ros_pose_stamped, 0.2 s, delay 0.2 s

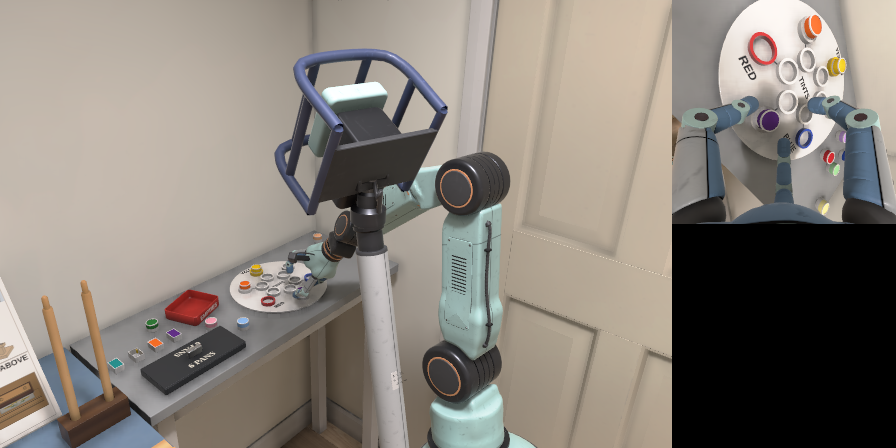R 453 124 50, 59 27 -76, 71 -62 33, 64, tips 0 -41 146, 33 19 146, -35 20 147. Base. Camera -656 670 787, 78 -46 -42, -51 -86 0
pose: {position: {x: 0.4531, y: 0.1237, z: 0.0501}, orientation: {x: 0.832, y: 0.435, z: 0.345, w: 0.015}}
gripper: {position: 0.0636}
thumb: {thumb_x: 0.0000, thumb_y: -0.0407, thumb_z: 0.1463}
index: {index_x: 0.0334, index_y: 0.0195, index_z: 0.1462}
middle: {middle_x: -0.0348, middle_y: 0.0200, middle_z: 0.1466}
base: {forward: 0.0000, left: 0.0000, turn_left: 0.000}

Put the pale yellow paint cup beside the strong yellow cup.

pose: {position: {x: 0.4747, y: 0.0604, z: 0.0735}, orientation: {x: 0.860, y: 0.377, z: 0.343, w: 0.039}}
gripper: {position: 0.0661}
thumb: {thumb_x: 0.0000, thumb_y: -0.0417, thumb_z: 0.1461}
index: {index_x: 0.0357, index_y: 0.0202, index_z: 0.1470}
middle: {middle_x: -0.0357, middle_y: 0.0206, middle_z: 0.1465}
